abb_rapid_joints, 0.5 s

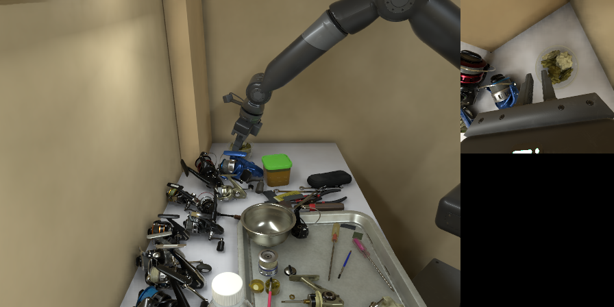R joints -40 47 -11 86 -5 25 9, 696 366 821, 42 7 -91, 45 -88 14, 19. Camera -125 1036 1295, 71 -56 -43, -63 -78 -5
MoveAbsJ [-39.8,46.8,-11.1,85.7,-5.0,25.1,9.3], vmax, fine, tool0;
g_MoveTo 18.6;

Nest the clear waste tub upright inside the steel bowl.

MoveAbsJ [-39.3,48.8,-10.8,84.4,-5.1,24.4,9.0], vmax, fine, tool0;
g_MoveTo 0.0;
